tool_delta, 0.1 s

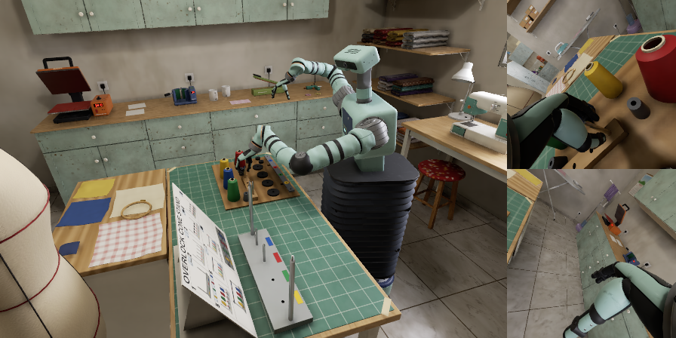R 141 466 1712, 0 100 0, -89 0 45, 81, tips 13 -10 103, 18 89 104, 3 90 105. L -70 678 1223, 0 100 0, 96 0 30, 19, tips 13 -23 104, 20 -55 105, 5 -55 105. Base. Camera 1607, -2 48 88, 100 4 0

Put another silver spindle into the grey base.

R500500500 L500500500500500500492t500496500i500505500m500504500 B500500500
